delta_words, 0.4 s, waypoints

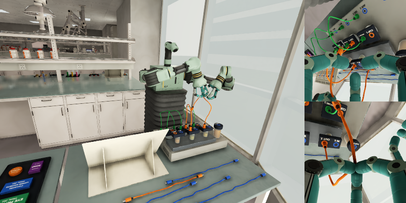R 365 294 982, 41 91 8, 89 -42 18, 0, tips 0 -8 133, 7 4 133, -5 5 132. L 428 334 1079, -52 84 -16, 80 54 25, 23, tips 0 19 133, 17 -9 132, -17 -10 133. Base. Camera 658, 1 33 94, 100 -4 0

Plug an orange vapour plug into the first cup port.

R right 49 up 16 away 13 tipaway 0 open 12t500517486i478487478m519486478 L right 0 tipaway 0t500500500i500500500m500500500 B500500500
